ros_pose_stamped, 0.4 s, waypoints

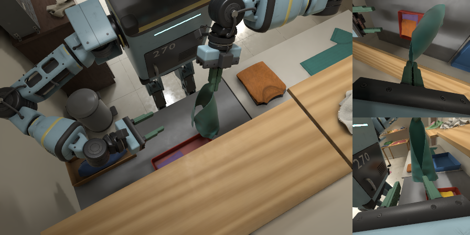R 328 -209 359, -12 95 -28, 99 13 0, 55. L 359 -12 473, 42 -34 -84, 15 94 -30, 2. Base. Camera 610 -234 1045, -35 13 -93, 47 88 -6
right_pose: {position: {x: 0.3277, y: -0.2092, z: 0.3592}, orientation: {x: -0.529, y: -0.600, z: -0.396, w: 0.451}}
right_gripper: {position: 0.0549}
left_pose: {position: {x: 0.3592, y: -0.0118, z: 0.4726}, orientation: {x: 0.041, y: 0.959, z: -0.166, w: 0.226}}
left_gripper: {position: 0.0019}
base: {forward: 0.0000, left: 0.0000, turn_left: 0.000}

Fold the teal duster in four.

right_pose: {position: {x: 0.3347, y: -0.1729, z: 0.3644}, orientation: {x: -0.523, y: -0.603, z: -0.394, w: 0.457}}
right_gripper: {position: 0.0448}
left_pose: {position: {x: 0.3590, y: -0.0121, z: 0.4728}, orientation: {x: 0.042, y: 0.959, z: -0.166, w: 0.226}}
left_gripper: {position: 0.0028}
base: {forward: 0.0001, left: 0.0000, turn_left: 0.000}
